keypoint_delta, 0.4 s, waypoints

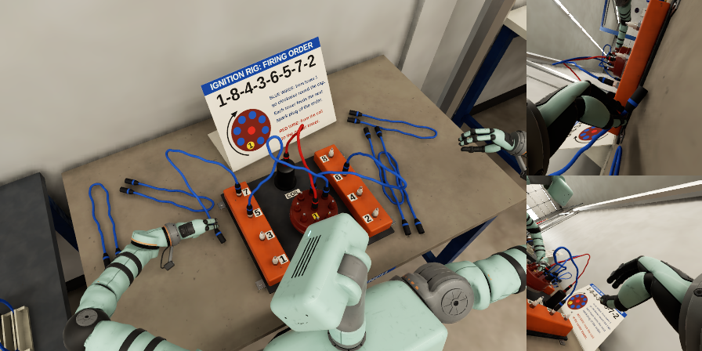R 506 817 644, -86 48 14, -48 -87 3, 22, tips 12 22 104, 20 57 105, 5 57 105. L -176 1019 524, 47 70 54, -80 59 -8, 4, tips 13 -27 106, 21 -45 106, 6 -42 107. Base. Camera 1052, -2 83 56, 100 3 0

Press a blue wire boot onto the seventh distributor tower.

R500500500502504500497496500t500500500i500500500m500501500 L500500500503497500496503500t500486497i498505498m499507496 B500500500
